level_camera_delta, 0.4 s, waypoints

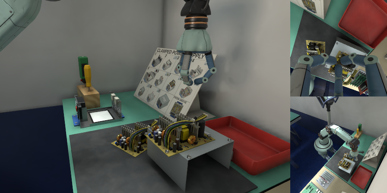R 135 135 526, 2 100 -2, 43 -3 -90, 11, tips 0 -14 132, 12 7 132, -12 7 133. Base. Camera 330, 0 31 95, 100 -1 0

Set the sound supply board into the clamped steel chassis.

R493499478491432500501t500500500i499500500m500500500 B500500500
